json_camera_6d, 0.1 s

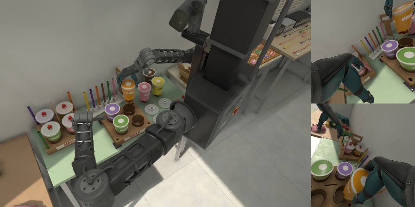R -160 -108 1279, -7 69 72, -100 -5 -5, 82, tips 15 -1 125, 21 97 126, 4 94 126, -12 92 122. L -349 123 1116, -6 67 74, 48 67 -57, 89, tips 14 5 124, 24 -98 126, 6 -99 125, -10 -40 66. Base. Camera 1151, 6 -67 -74
{"right": {"position": [-0.160, -0.108, 1.279], "rotation": [-0.001, 0.723, -0.691, -0.998, -0.049, -0.050], "gripper": 0.082, "thumb": [0.015, -0.001, 0.125], "index": [0.021, 0.097, 0.126], "middle": [0.004, 0.094, 0.126], "ring": [-0.012, 0.092, 0.122]}, "left": {"position": [-0.349, 0.123, 1.116], "rotation": [0.874, -0.323, 0.364, 0.483, 0.667, -0.567], "gripper": 0.089, "thumb": [0.014, 0.005, 0.124], "index": [0.024, -0.098, 0.126], "middle": [0.006, -0.099, 0.125], "ring": [-0.010, -0.040, 0.066]}, "base": [0.000, 0.000, 0.000]}

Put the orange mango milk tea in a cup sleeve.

{"right": {"position": [-0.162, -0.073, 1.297], "rotation": [-0.019, 0.722, -0.691, -0.997, -0.062, -0.038], "gripper": 0.067, "thumb": [0.014, 0.032, 0.125], "index": [0.019, 0.081, 0.129], "middle": [0.005, 0.078, 0.124], "ring": [-0.012, 0.089, 0.122]}, "left": {"position": [-0.349, 0.123, 1.116], "rotation": [0.874, -0.323, 0.364, 0.483, 0.667, -0.567], "gripper": 0.089, "thumb": [0.015, 0.005, 0.124], "index": [0.024, -0.098, 0.126], "middle": [0.006, -0.099, 0.125], "ring": [-0.010, -0.041, 0.065]}, "base": [0.000, 0.000, 0.000]}
